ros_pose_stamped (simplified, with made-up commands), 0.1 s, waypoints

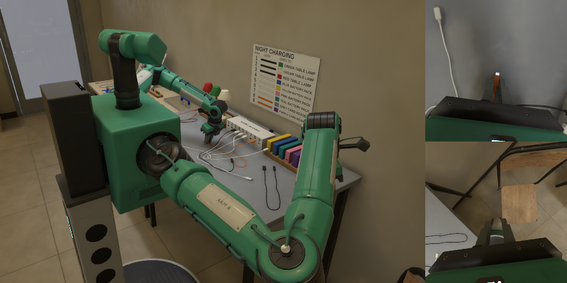R 427 -485 216, 21 -14 -97, -57 -82 0, 25. L 536 305 15, -6 35 -94, 99 15 0, 12. Base. Camera -223 -883 723, 49 74 -45, 83 -55 1
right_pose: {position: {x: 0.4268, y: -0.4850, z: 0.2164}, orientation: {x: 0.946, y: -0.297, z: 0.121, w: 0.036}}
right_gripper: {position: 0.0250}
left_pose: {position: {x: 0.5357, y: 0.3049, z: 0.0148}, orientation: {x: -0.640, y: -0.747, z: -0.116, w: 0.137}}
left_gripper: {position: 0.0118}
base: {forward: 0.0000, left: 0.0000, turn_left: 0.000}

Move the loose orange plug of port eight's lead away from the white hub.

right_pose: {position: {x: 0.4266, y: -0.4852, z: 0.2166}, orientation: {x: 0.947, y: -0.294, z: 0.120, w: 0.038}}
left_pose: {position: {x: 0.5300, y: 0.3046, z: 0.0241}, orientation: {x: -0.641, y: -0.747, z: -0.113, w: 0.137}}
left_gripper: {position: 0.0000}
base: {forward: 0.0003, left: 0.0000, turn_left: -0.001}
